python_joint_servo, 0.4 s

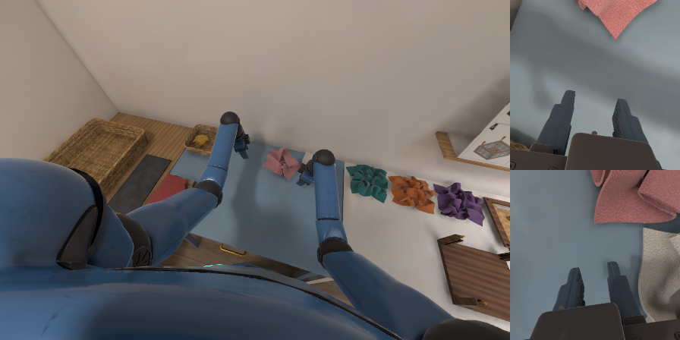R joints -12 22 82 8 -93 -64, 587 -75 858, 14 18 -97, 97 -23 10, 29. L joints 5 33 70 12 -95 -77, 654 223 891, 14 -20 -97, -95 -30 -7, 45. Torso joints 696. Base. Camera 99 19 1610, 54 15 -83, 27 -96 0
right.servo_j([-0.209, 0.378, 1.428, 0.146, -1.627, -1.113])
right.gripper.move(0.029)
left.servo_j([0.095, 0.573, 1.214, 0.211, -1.665, -1.339])
left.gripper.move(0.045)
torso.move(0.696)
base.move(0.000, 0.000, 0.000)

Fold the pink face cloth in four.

right.servo_j([-0.250, 0.419, 1.361, 0.132, -1.591, -0.955])
right.gripper.move(0.036)
left.servo_j([0.024, 0.602, 1.124, 0.216, -1.643, -1.511])
left.gripper.move(0.036)
